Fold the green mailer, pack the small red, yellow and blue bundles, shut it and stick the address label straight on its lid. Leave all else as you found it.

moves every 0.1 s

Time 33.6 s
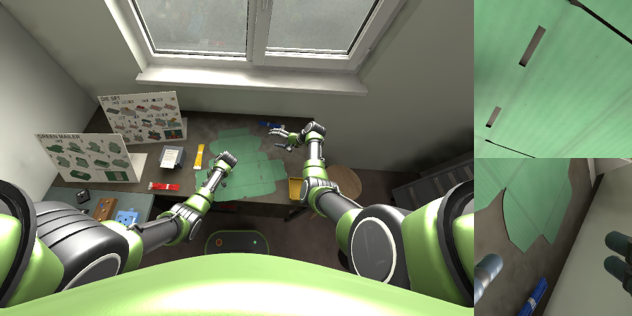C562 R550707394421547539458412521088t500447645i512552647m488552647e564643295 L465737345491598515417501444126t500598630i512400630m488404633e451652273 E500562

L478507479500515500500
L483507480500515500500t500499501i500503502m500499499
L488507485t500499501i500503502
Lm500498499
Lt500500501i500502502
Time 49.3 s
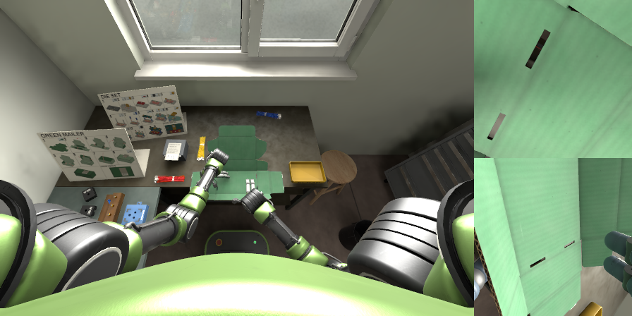C562 R513717324501571570501430571092t500442645i512552647m488552647e568652232 L461738341503600495409500458126t500599629i512401631m488400630e449652275 E500562

R498482533503500500500t500509501 Lt500496503m500506504
R499488536506500500500t500510501
R499498536509500500500t500511501
R499505535511500500500t500511501
R499506526509500500500t500512501 Lm500507504
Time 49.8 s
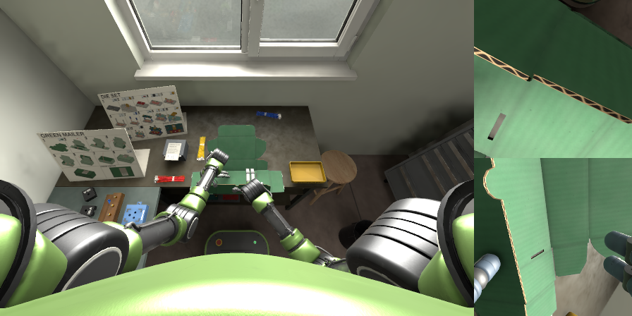C562 R513714338501564577501423564088t500446645i512552647m488552647e562654236 L462738341503600495409501457126t500600629i512401631m488400630e450652275 E500562

hold
R499498501501500500500
R499494490497500500500
R499495477493500500500t500502501
R499499465490500500500t500500501
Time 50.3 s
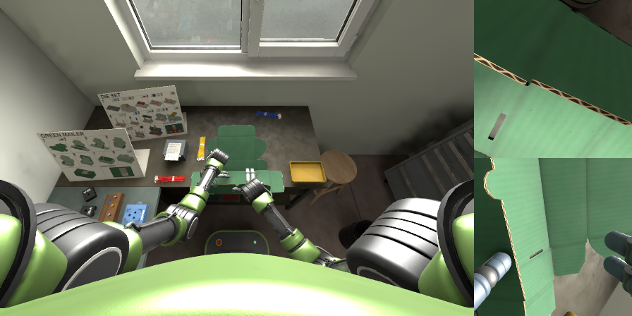C562 R513713334501567575501425567080t500455646i512552647m488552647e562654236 L462738341503600495409501457126t500600629i512401631m488401631e450652275 E500562

R499508459492500500500t500497500 Lm500507504
R499516460t500496500 Li500503502
R499515471t500495499 Lt500494504
R499509485t500495499
hold
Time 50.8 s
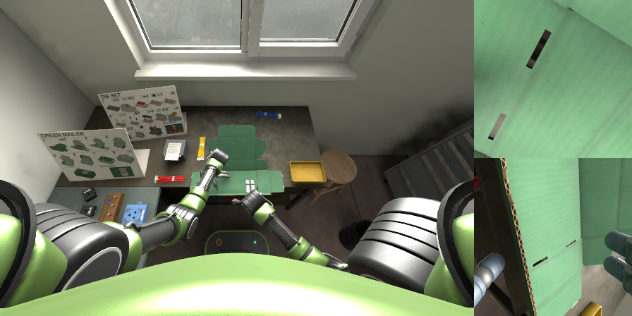C562 R512718322501570571501429570086t500448646i512552647m488552647e568652232 L461738341503600495409501457126t500600629i512402631m488401631e449652275 E500562

hold
hold
hold
R511500499495485501500
R522500498492470502500
R530500497491460505500 Li500502502
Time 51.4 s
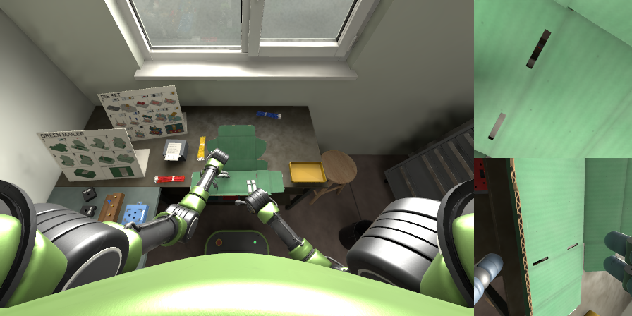C562 R514718322494572569495431572087t500447645i512552647m488552647e568651227 L462738341503600495409501457126t500600629i512402631m488401631e450652275 E500562

R530500496493457508500
R530500496495457511500
R529500497499457513500 Lm500508505
R529501497503457515500
R530502497507458516500
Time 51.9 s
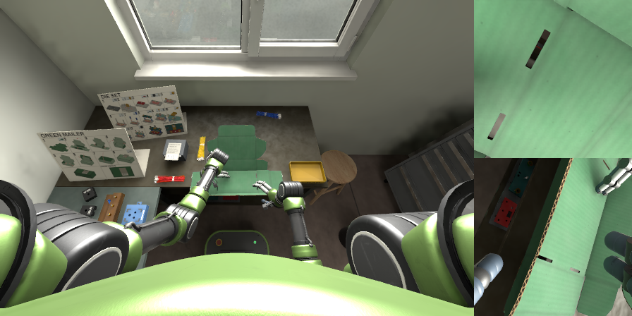C562 R528718319442571541458431559087t500447645i512552647m488552647e551651223 L462738341503600495409500458126t500600629i512401631m488401630e450652275 E500562

R530502497512458516500
R530501497516459516500 Lt500495504
R528501497519462515500
R524501497520467512500 Li500503502
R510501498515477508500
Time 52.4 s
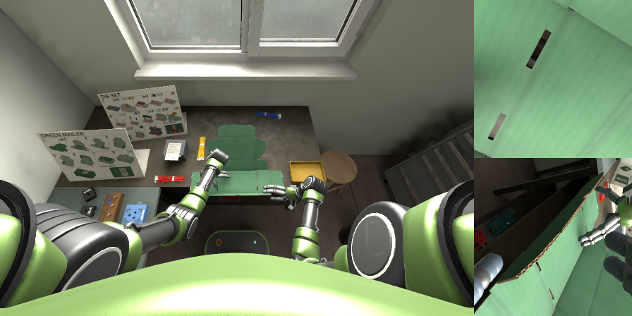C562 R539718317413547511454412514087t500447645i512552647m488552647e546654238 L462738341503600495409501457126t500600629i512401631m488401630e449652275 E500562

R495500499 Li500503502
R483498506503495500500
R477496514501498498500 Lt500493505m500509505
R478495527500498496500
R479495537500497495500
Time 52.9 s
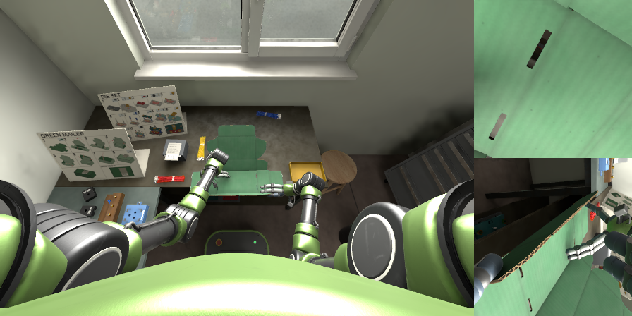C562 R534717321411546504454411502087t500447645i512552647m488552647e548655241 L462738341503600495409501457126t500600629i512401631m488401631e450652275 E500562

R475495538500496494500
R467496533500495493500 Lt500493505
R459497520500495493500
R454498507501495493500 Lm500508505
R455502492 Li500502501
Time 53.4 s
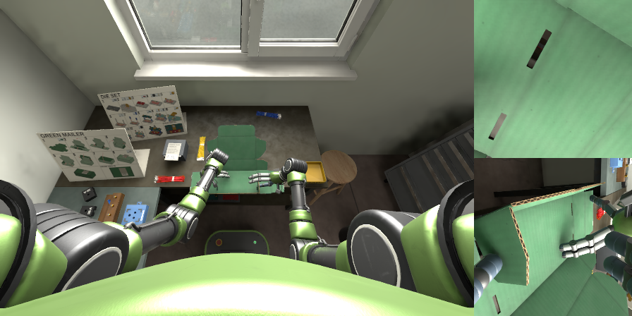C562 R520716332416554498446416499088t500446645i512552647m488552647e551655249 L461738340503600495409501457126t500600629i512401631m488401631e449652274 E500562

R460507482501498498500
R471509480
R482508483 Lt500492505
R491505490t500501501
R497503496
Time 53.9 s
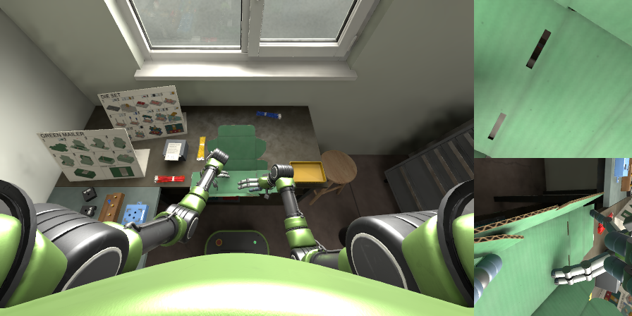C562 R509719326417556497444417497088t500447645i512552647m488552647e552655244 L461738341503600495409501457126t500599629i512402631m488401631e449652275 E500562

R500500502 Lt500493505i500501501
R505497507
R519492517 L499513494
R535489524499501501500t500499500 Lm500509506
R549493521500503504500
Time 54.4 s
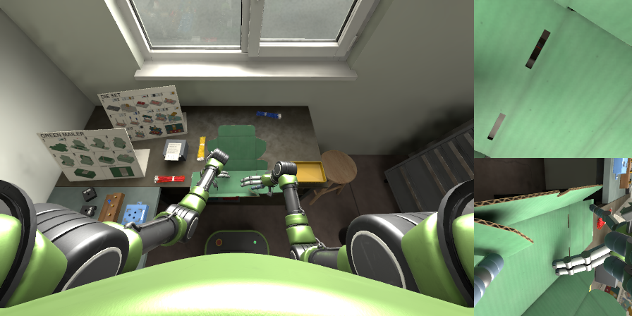C562 R514717330417555497445417497087t500448646i512552647m488552647e552655247 L462738341503600495409500458126t500599629i512401631m488400630e450652275 E500562

R555499515502503506500 Lm500510506
R549505522509500506500
R539507539517496506500 Lt500494505
R532510550522494504500
R531511553523494503500 Lt500493505i500503502
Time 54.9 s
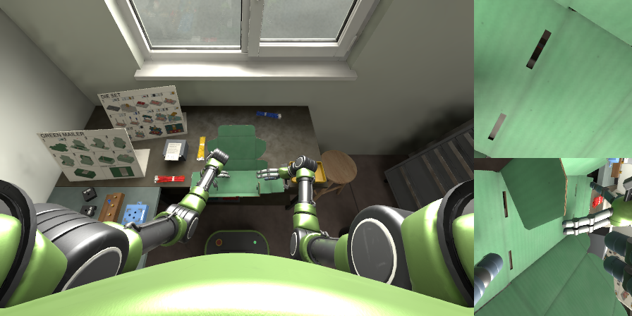C562 R534718344412547503453413483087t500447646i512552647m488552647e554655258 L462738341503600495409501458126t500601628i512401631m488401631e449652275 E500562

R528510549521495502500
R522507545518496502500 Li500502501
R512505538515496502500 Lt500492506
R502504531512497502500
R491504520508498502500 Li500501501
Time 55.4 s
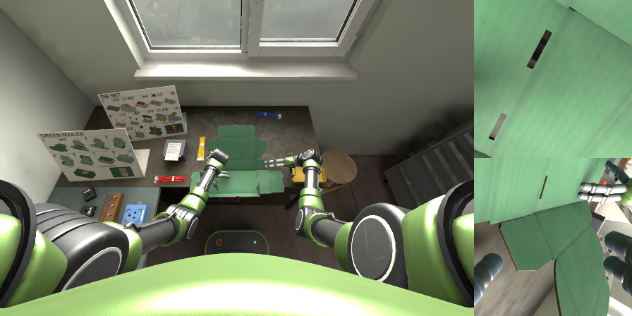C562 R542721362410542508459419458087t500447646i512552647m488552647e560652274 L462738340503600495409501457126t500600629i512402631m488401631e449652274 E500562

R483502510
R477496497501501500500 Lt500491506
R475490487499503498500 Li500501501
R476486475497506496500
R478483467495509494500
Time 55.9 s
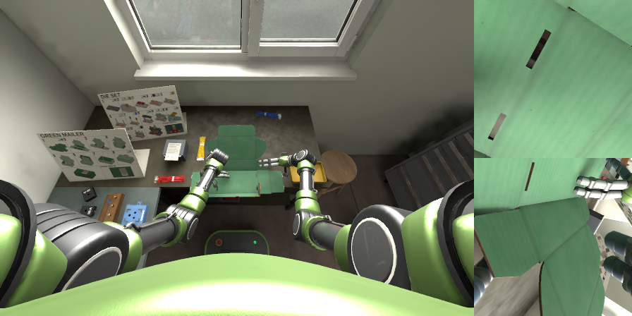C562 R534719361410543511457421457088t500447646i512552647m488552647e556653268 L461738340503600495409501458126t500600629i512401631m488401631e449652274 E500562

R473484467494511493500t500500499 Lt500492506
R465486473493512493500t500501499
R458491485495513493500
R454496496497512493500t500502500 Lm500510506
R455505507499511496500
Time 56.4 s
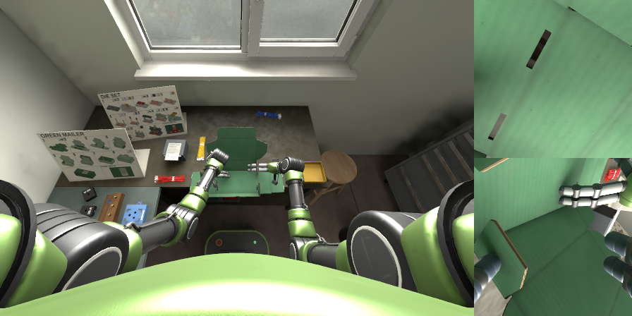C562 R519714352419554523442424472089t500446645i512552647m488552647e552655250 L462738341503600495409501457126t500600629i512401631m488401631e449652275 E500562

R459512514500508499500
R470515515500505501500
R481513513t500502501 Li500502501
R491508508 Lt500491506
hold
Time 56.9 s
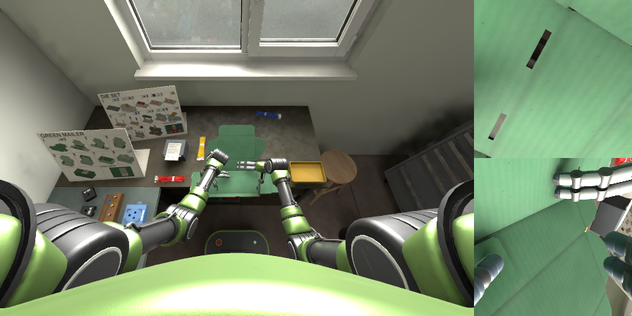C562 R508719357421555529439424477086t500448646i512552647m488552647e551655254 L462738340503600495409501457126t500600629i512402631m488401631e450652274 E500562

R500499499
R505495495 Lt500491506
R519487487500497500500
R535482481500494500500t500499500
R550487484501490503500t500498499 Li500501501
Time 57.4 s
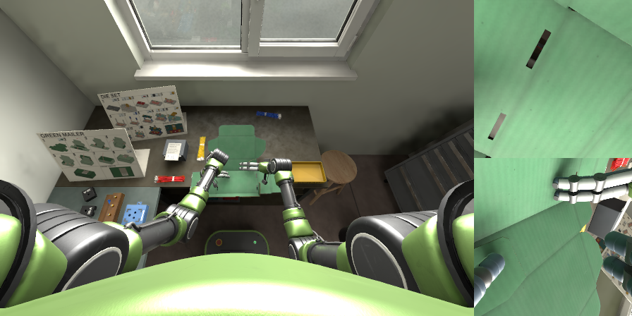C562 R513716354420555526440424475086t500449646i512552647m488552647e552655250 L462738340503600495409501458126t500599629i512402631m488401631e450652275 E500562

R555495491502488505500
R541500498502491505500
R522501500 Lt500492506
hold
Lm500510507
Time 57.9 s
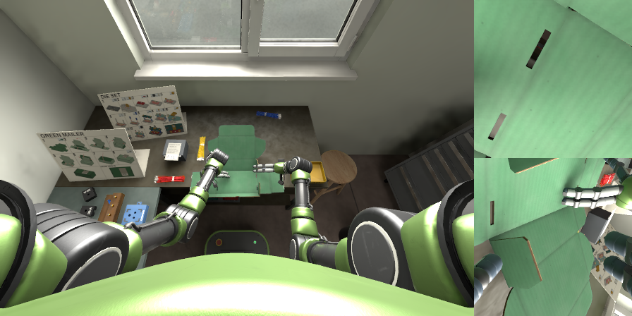C562 R528714351415550518447422468088t500447645i512552647m488552647e552655252 L461738340503600495409501458126t500600629i512401631m488401631e449652274 E500562

hold
hold
R502503481488514498500t500499501i500502500m500502500 Lm500511507
R504505461476528495500t500490501i500510500m500510500
R506507448472539491500t500482500i500518499m500515500
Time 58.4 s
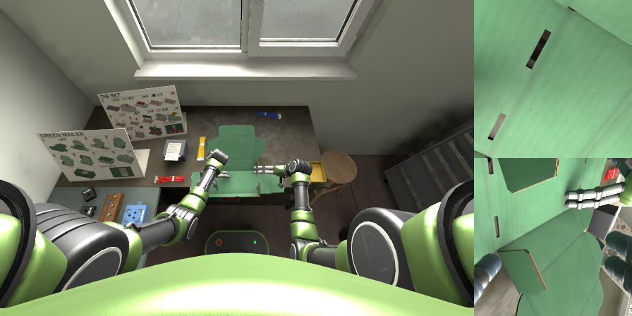C562 R529715348417552521444420478090t500446646i512553647m488553647e551655246 L461738340503600495409501458126t500600629i512401631m488400630e449652274 E500562

R506506449475541488500t500482500i500519500m500519500 Lm500511507
R505505457481536488500
R500504468487531489500t500494500i500506500m500508500
R488504478491527492500m500502500
R475505484493526495500 Lm500512507
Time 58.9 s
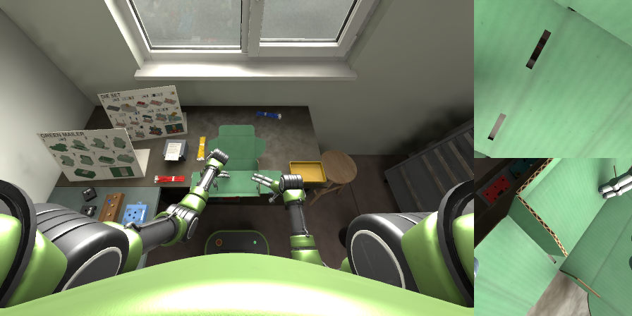C562 R530718329447574542437433538126t500425646i512574647m488574647e553653228 L462738341503600495409501458126t500600629i512401631m488401630e450652275 E500562

R463505486494528497500 Lt500491507i500502502
R457505487494530497500
R460505493494525497500 Lt500490507
R467505501493517496500 Li500502501m500511507
R477503515492509495500
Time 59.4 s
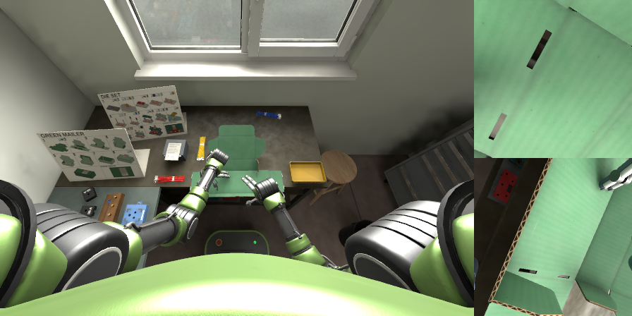C562 R516720325468580551452440564126t500425646i512574647m488574647e561653232 L462738341503600495409501457126t500600629i512401631m488401631e449652275 E500562

R485501524491503495500
R492502528489501494500
R497507526487500493500
R501518518485501490500
R504528509483501489500 Lt500490507
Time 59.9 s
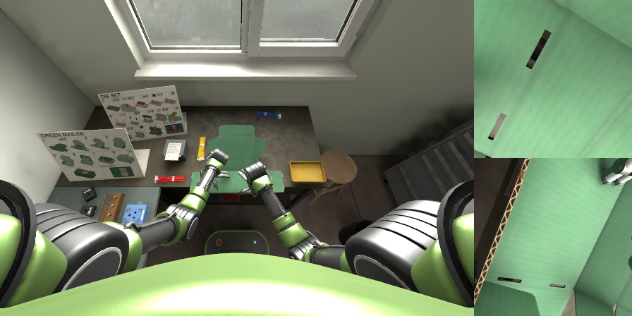C562 R512723334479590537450457576126t500424646i512574647m488574647e552655250 L462738341503600495409501458126t500600629i512401631m488401631e450652275 E500562

R507534502483500489500
R508535498484500490500
R508531497488500493500
R505525496493500495500t500501500
R503519496497500498500
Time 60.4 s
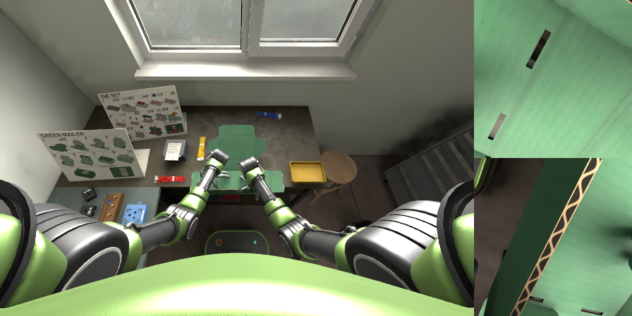C562 R515737333492598518447481582126t500425646i512575647m488574647e546654263 L462738340503600495409501458126t500600629i512401631m488401631e450652275 E500562

R501515496t500501499
R501514496
Ri500494502
Rt500499500m500493503
Rt500499500i500490504m500491504
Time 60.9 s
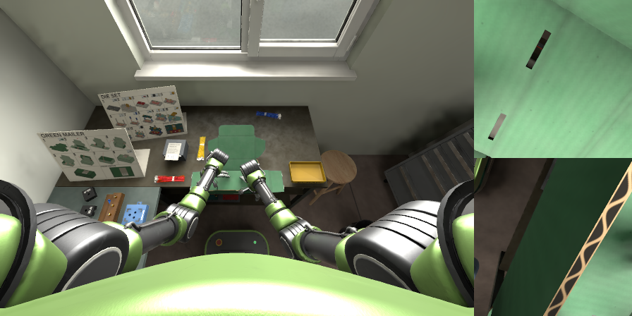C562 R515739333490597521448477582126t500426645i512580643m488580644e546655262 L461738341503600495410501457126t500600629i512401631m488401631e450652276 E500562

Ri500489505m500490504
Ri500488505m500489504
Ri500487505m500488504 L498507494t500488508i500510506m500513508
R499508499i500486506m500488505 L498496494t500486509i500513508m500514509
Rt500502501i500492503m500493503 L498485497499502497500t500487509i500513508
Rt500506502i500494502m500494502 L496477503502506492500t500488508i500512508m500513508
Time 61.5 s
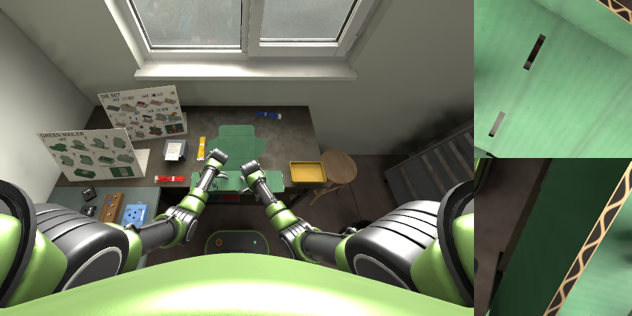C562 R515739333490597522448476582126t500425645i512579644m488578644e547655261 L461736339504600494409501458126t500591635i512410636m488409636e449652273 E500562

Rt500510503i500492503m500492503 L493472512507511484500t500488508i500512508m500510506
Rt500511503i500489504m500490504 L488470519511516476500t500489507i500511507m500512507
Rt500513504i500486506m500486506 L485472523514519470500t500490506i500511506m500510507
L484476526516521467500t500490504i500512504m500510505
Rt500505501i500487505m500488505 L486483528518521466500t500489502i500511502m500511503
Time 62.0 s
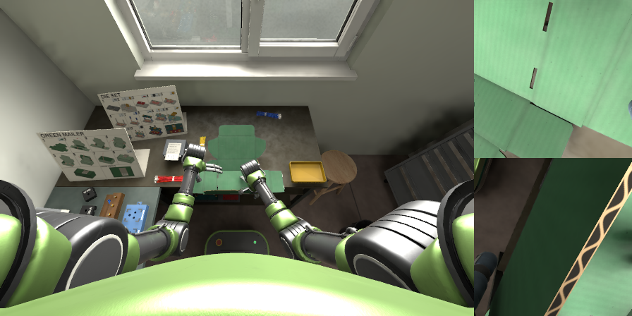C562 R515739333490597522448476582120t500441650i512578644m488577645e547655261 L458724347538592504409538482126t500575645i512426646m488424646e443654264 E500562

Rt500500499i500489505m500489504 L487489530520521467500t500487501i500512501m500512501
Rt500496499i500491504m500491504 L488495529522520469500t500488500i500512500m500512500
Rt500494498i500492503m500492503 L488500528523518471500t500489500i500511500m500511500
Rt500494498i500493503m500494503 L489503525522515473500t500490500i500510500m500511500
Rt500494498i500494503m500494502 L490506522520512476500t500495500i500503500m500504500
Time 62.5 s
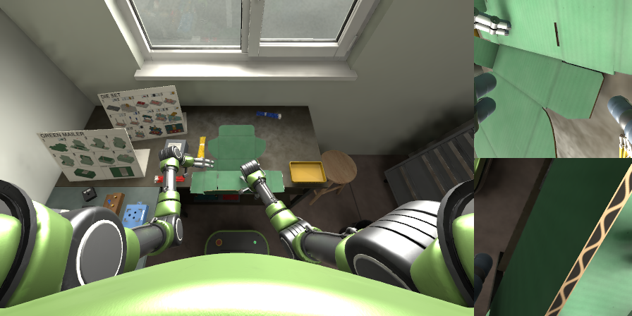C562 R516739333490597522448476582125t500436648i512579644m488578644e547655261 L454721361580559511441576527094t500556646i512445647m488444647e438654268 E500562

Rt500495498i500495502m500495502 L492507518518510480500t500484501i500512501m500512501
Rt500495499m500495502 L495508514514508485500t500500499i500500499m500500499
Rm500495502 L500506510510505490500t500490500i500509500m500509500
Rt500499500i500494503m500494503 L506504505t500505499i500497499m500499499
Rt500504501i500491504m500492504 L513501501502501498500i500498500
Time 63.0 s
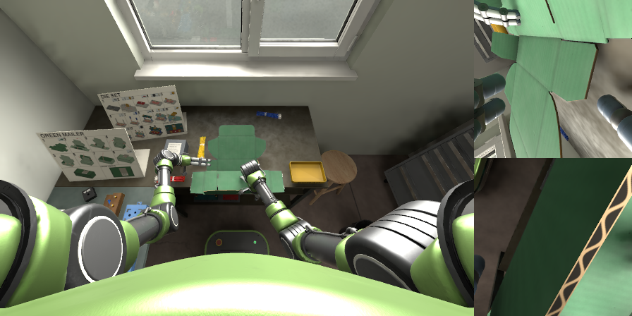C562 R516739332490597521448477582126t500431647i512580643m488580644e547655261 L453723366591541511459579545081t500549646i512451647m488450647e434651277 E500562

Rt500508502i500488505m500488505 L520499499
Rt500511503i500485506m500486506 L522493492499498501500
Rt500507502i500487506m500487505 L519484480497495503500
Rt500501500i500489505m500490504 L519478471495492505500
Rt500496499i500492504m500492503 L524477467494489506500
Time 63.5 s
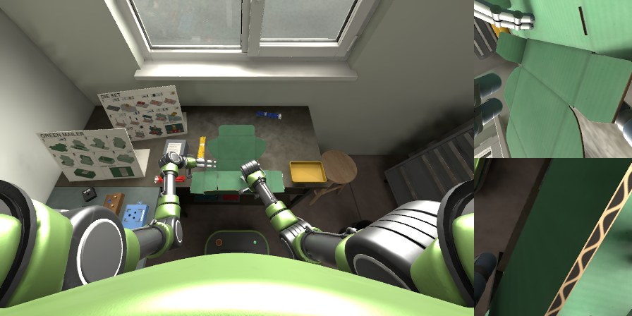C562 R516739333490597522448476582121t500440649i512578644m488577645e547655261 L462718359588545515453579539088t500554645i512448647m488449646e438654266 E500562

Rt500494498i500493503m500494503 L532481472494488507500
Rt500493498i500494502m500495502 L540486482495487507500
Rt500494498i500495502 L544493495496488506500t500498500
Rm500495503 L546501505498489504500
Rm500494503 L541510512499491502500
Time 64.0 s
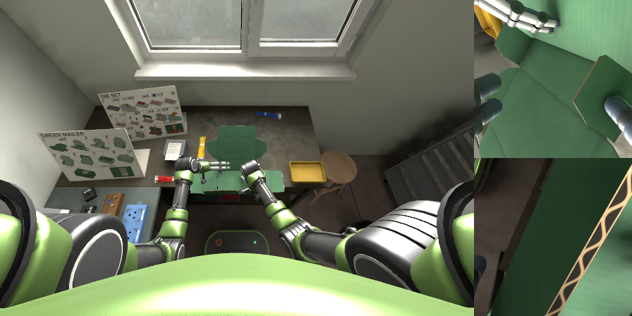C562 R516739333490597521448477582126t500432647i512580643m488580644e547655261 L479714355579555527440576524088t500554645i512448647m488449646e442655251 E500562

Rt500502501i500492504m500492504 L534518515500494500500
Rt500501501m500492503 L523518514t500498501
Ri500493504m500493503 L513513509
Rt500499499
Rt500500499i500492503m500493503
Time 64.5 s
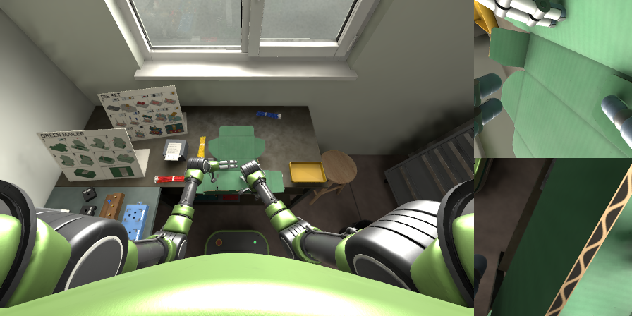C562 R516739333490597522448476582126t500432647i512580644m488580644e547655261 L487719359578554530439576522086t500551646i512448647m488449646e442655255 E500562

Rt500501500 L495496497
Rt500499500i500493503 L486486491499501501500t500501500
Rt500498500i500494503m500494503 L472481486500504500500t500502499
Rt500499500 L457482484500508498500
Rt500502501i500492504m500492504 L448490481499510495500
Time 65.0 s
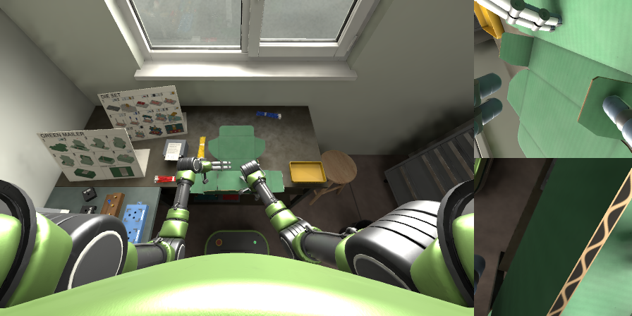C562 R516739333490597521448477582126t500431647i512581643m488580644e547655261 L476714354580554526441576525087t500553645i512448647m488449646e441655251 E500562

Rt500504501i500490504m500490504 L446499476496509493500
L451506465491505493500
Ri500491504m500491503 L457508450485501493500
Rt500499500m500492503 L464507441481499493500
Rt500499500 L470506440480498494500
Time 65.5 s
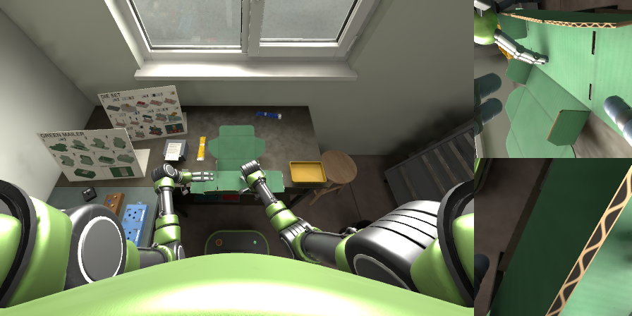C562 R516739333490597522448476582126t500434648i512580643m488579644e547655261 L457715335587548513451586514087t500553645i512448647m488449646e443655247 E500562

Rt500501500i500491504m500491504 L479505447482498494500
Rt500504501i500489505m500490505 L490505457486498495500
Rt500505501i500488505m500489505 L501504469490499496500
Ri500489505 L510502481493499497500
Rt500499500i500491504m500491504 L517501495496500499500
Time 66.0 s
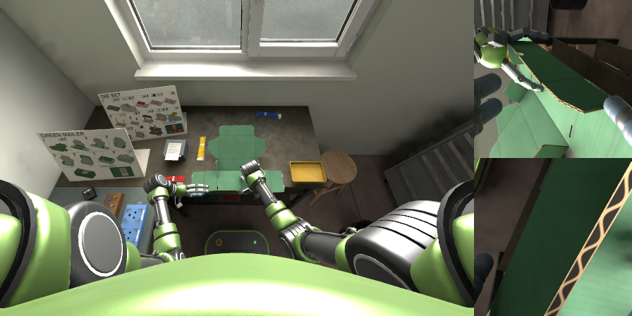C562 R516739333490597522448476582124t500438648i512579644m488578644e547655261 L455717320590544508456590497087t500553645i512448647m488449646e446655241 E500562

Rt500496499i500493503m500493503 L522501508
Rt500495499i500494503m500494503 L523503522499502502500
Rt500495499 L520507533500503504500
Rt500496499i500494503m500495503 L520509538500504506500
Rt500497499i500494503 L526509536500504507500
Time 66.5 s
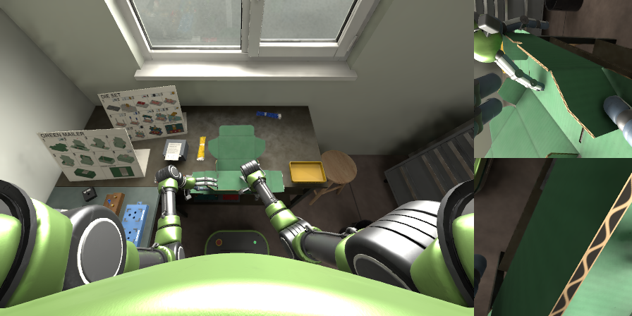C562 R516739333490597521448477582126t500431647i512580643m488580644e547655261 L464719331587548504452588498087t500553645i512448647m488449646e443655247 E500562

Rt500496499 L535506528500505507500
Rt500496499m500494502 L542502516500505507500t500500501
Ri500494503 L544499502500504506500
Rt500501500 L543500488500503503500
Rt500505501i500491504m500492504 L535501480
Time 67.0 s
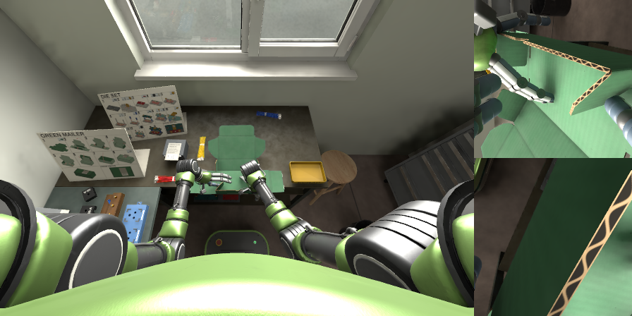C562 R516739333490597521448477582126t500428646i512581643m488580643e547655261 L481720333583556498444583501089t500554646i512448647m488449646e442655251 E500562

Rt500509502i500488505m500489505 L524502479500501500500t500498500
Rt500511503i500486506m500486506 L513501485
Rt500506502i500488505m500488505
Rt500501500i500490504m500491504 L501500499
Rt500496499i500492503m500493503 L499500503
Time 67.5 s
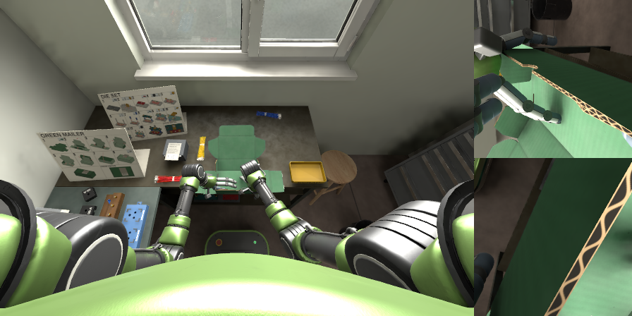C562 R516739333490597522448476582125t500437648i512579644m488579644e547655261 L486720329583556498444583501087t500553646i512448647m488449646e441655246 E500562

Rt500494498i500493503m500494503 L489499511
Rt500494498i500494503m500494502 L473499523500499499500
Ri500494503 L456499525500497497500
Rt500497499i500494503m500494502 L445501515500496495500
Rt500499500m500494503 L450502503500496495500
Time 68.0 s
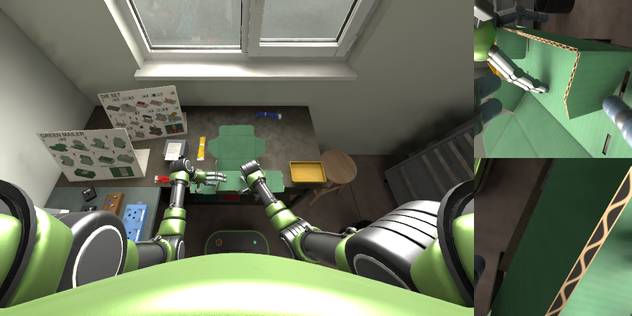C562 R515739333490597521448477582126t500431646i512581643m488580643e547655261 L473720336585553500447585500087t500553646i512448647m488449646e441655252 E500562

Rt500502501i500491504m500492504 L469502498
Rt500505502i500490505m500490505 Lt500501500
Ri500489505
Ri500490504
Rt500500499i500491504m500492504
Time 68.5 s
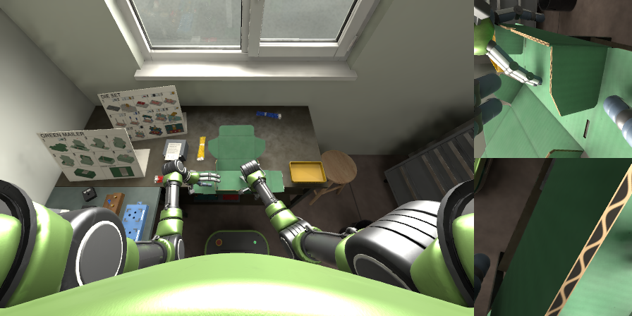C562 R515739333490597522448476582126t500435648i512580644m488579644e547655261 L466720335586551502449586499088t500553646i512448647m488449646e441655252 E500562

Rt500498499i500493503m500493503
Rt500496499m500494503
Ri500494503 L500501501
Rt500497499m500494502
Ri500494503
hold
Rt500501501i500492504m500492504 L499500501
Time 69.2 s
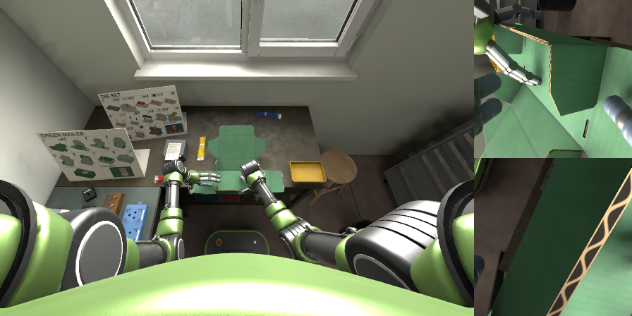C562 R516739333490597521448477582126t500430646i512581643m488580643e547655261 L466721335586551502449586499088t500553646i512448647m488449646e441655253 E500562

Rt500504501i500490504m500491504
Rt500505502i500489505m500490505
Rt500505501 L499499500498497499500t500504500i500495500m500495501
Rt500502500 L494494500489484497500t500513500i500487500m500487501
Ri500491504m500491504 L489488500479470495500t500514500i500486500m500486500
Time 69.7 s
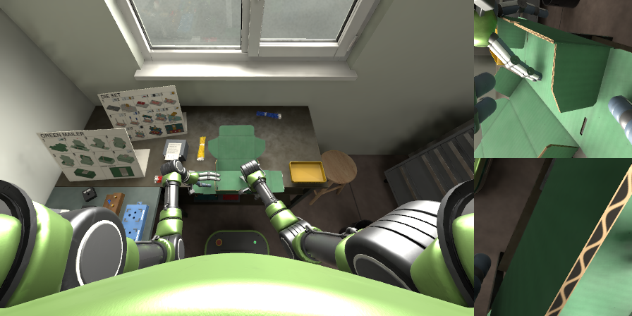C562 R516739333490597522448476582126t500436648i512580644m488579644e547655261 L465719336586550507451586488103t500561646i512440647m488440647e441655252 E500562

Rt500497499i500492503m500493503 L486485501472460494500
Rt500496499i500493503 L486485501469456493500
Rt500496499m500494503 L487486502469454494500
Rt500497499i500494503 L489487503469454494500m500499500
L492490504468454494500
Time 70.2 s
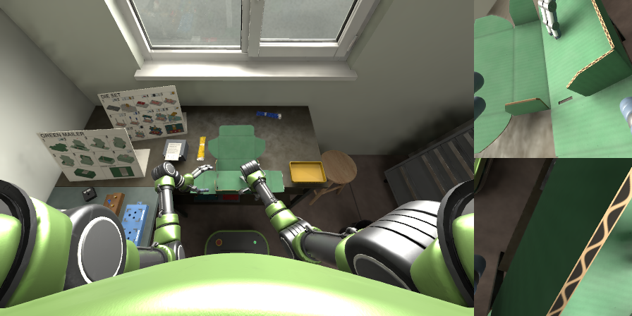C562 R516739333490597522448477582126t500431646i512581643m488580644e547655261 L459713337575553540488570429117t500568646i512434647m488433647e443655247 E500562

Rt500498499 L493491505468455494500
Rm500494503 L495493506467455494500
Ri500494503 L496495507466455494500
L498496509465455493500
L498498510464456492500
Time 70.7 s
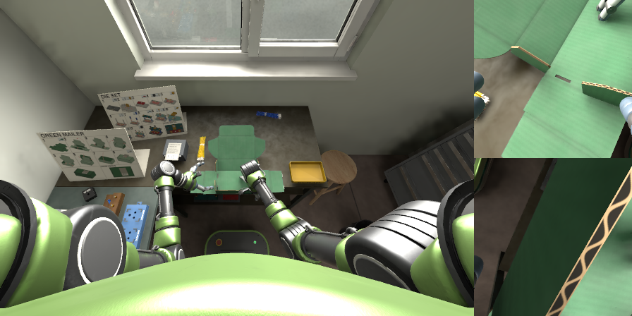C562 R516739333490597521448477582126t500429646i512581643m488581644e547655261 L456711341548572551548527417117t500568646i512434647m488433647e443655245 E500562

L499499511463457492500
L500501511462458491500
L501502511461459490500
L501502513461460489500
L502503513460462489500
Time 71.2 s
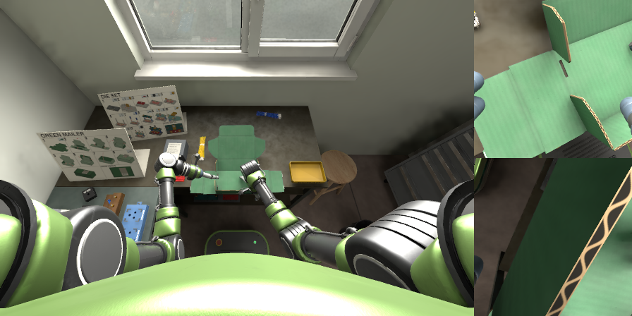C562 R516739333490597521448477582126t500429646i512581643m488581644e547655261 L456711345534590528589479460117t500568646i512434647m488433647e441655252 E500562

L502504514459463488500
L502505514459464487500
L502506514460465486500
L502506513460466486500
L502506513460467485500
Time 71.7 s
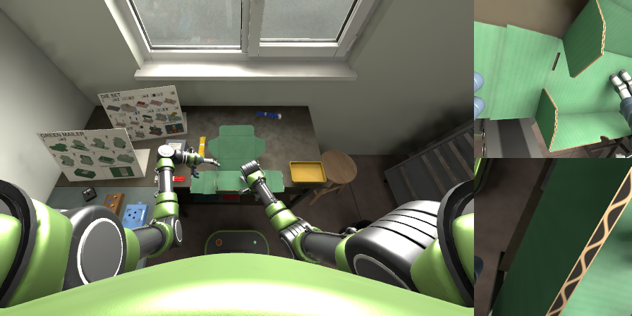C562 R516739333490597521448477582126t500429646i512581643m488581644e547655261 L458714350546588492586458530117t500568646i512434647m488433647e438654266 E500562

L501506512460468485500
L501506512461469484500
L501506512461469484500
L501507511461468484500
L501507510462467484500
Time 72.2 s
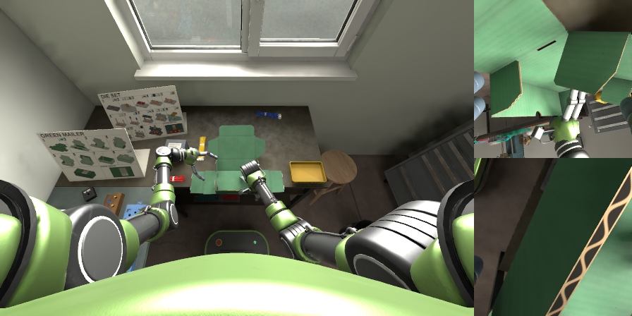C562 R516739332490597521448477582126t500429646i512581643m488581644e547655261 L459716355574563475549477584117t500568646i512434647m488433647e433651278 E500562

L500507509463466484500
L499506508465465485500
L501506507467465486500
L506505504476473490500
L513503502485483494500
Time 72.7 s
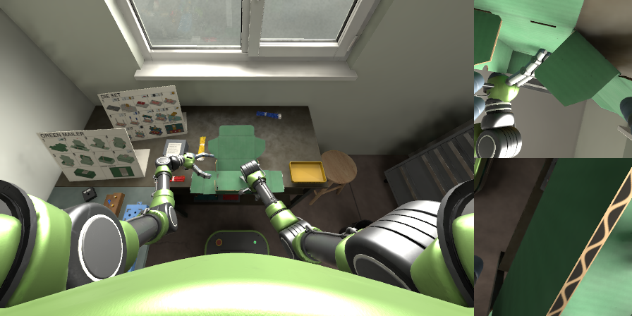C562 R516739332490597521448477582126t500429646i512581643m488581644e547655261 L460718358592537490505514599117t500568646i512434647m488433647e433651276 E500562

L521501501
L525500500497497499500
L524501499
L520501497499500500500
L514501490498500500500
